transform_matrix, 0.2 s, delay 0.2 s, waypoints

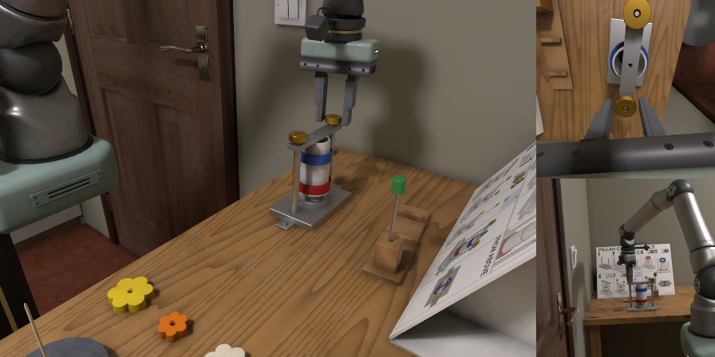R 310 -469 151, 0 0 -100, -19 98 0, 34. Camera -245 -762 349, 70 55 -46, 61 -79 0
matrix: -0.983 -0.185 -0.004 0.310 -0.185 0.983 0.002 -0.469 0.004 0.003 -1.000 0.151; gripper: 0.034

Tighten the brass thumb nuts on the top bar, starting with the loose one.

matrix: -0.827 -0.562 0.002 0.310 -0.562 0.827 0.006 -0.468 -0.005 0.004 -1.000 0.151; gripper: 0.016
